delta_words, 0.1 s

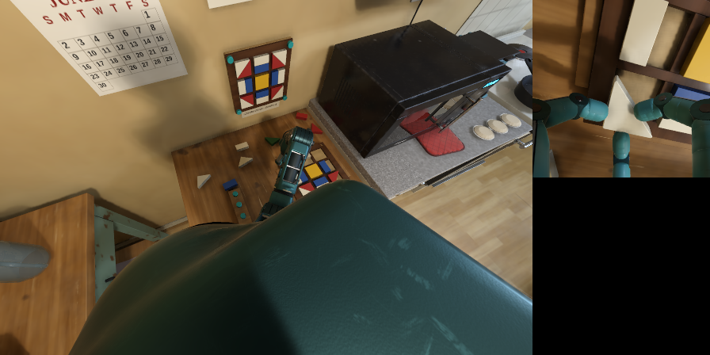R 98 695 449, 0 100 0, 16 0 -99, 30, tips 0 -24 136, 20 12 136, -20 12 136. Base. Head -46 62. Camera 742, 0 89 46, 100 0 0

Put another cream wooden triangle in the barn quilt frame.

R right 1 down 11 near 1 tipaway 0 close 15t500515490i479488483m521488482 B500500500
